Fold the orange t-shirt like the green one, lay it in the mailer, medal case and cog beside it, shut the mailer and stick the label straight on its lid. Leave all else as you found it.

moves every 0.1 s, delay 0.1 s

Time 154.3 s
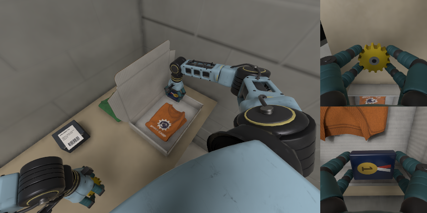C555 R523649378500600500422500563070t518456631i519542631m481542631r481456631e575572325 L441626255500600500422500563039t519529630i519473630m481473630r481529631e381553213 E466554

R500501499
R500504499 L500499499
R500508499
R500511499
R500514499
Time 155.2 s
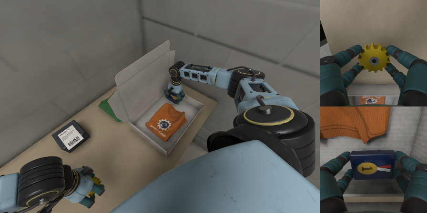C555 R523656378500600500422500563070t518456631i519542631m481542631r481456631e572575325 L441626255500600500422500563039t519529630i519473630m481473630r481529631e381553213 E466554

R500515499
R500512499
R500509499
R500506499
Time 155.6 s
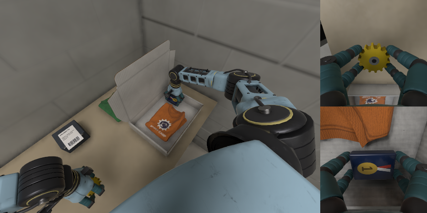C555 R523661378500600500422500563070t518456631i519542631m481542631r481456631e570577325 L441626255500600500422500563039t519529630i519473630m481473630r481529631e381553213 E466554

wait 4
L500500499
hold
Rt500504500i500494500m500493500r500507500
Rt500501500i500501500m500501500r500501500
Rt500498500i500502500m500502500r500498500
Rt500496500i500504500m500504500r500496500
Rt500495500i500504500m500504500r500495500
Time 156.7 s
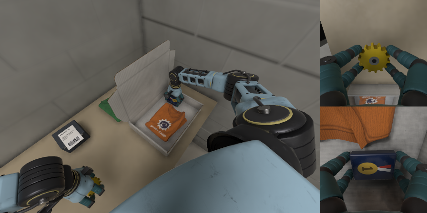C555 R523662378500600500422500563074t518454631i519544631m481545631r481455631e570577325 L441626256500600500422500563039t519529630i519473630m481473630r481529631e381553213 E466554

Rt500497500
Ri500504500m500504500
Rt500499500
R500496499
R500489499
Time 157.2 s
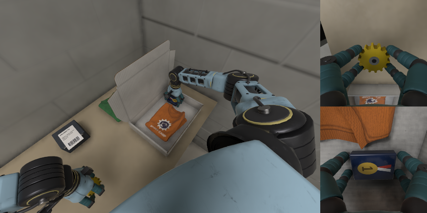C555 R523662378500600500422500563082t518450631i519549631m481549631r481451631e570577325 L441626255500600500422500563039t519529630i519473630m481473630r481529631e381553213 E466554

R500481499
R500476498
R500472498
R500468498
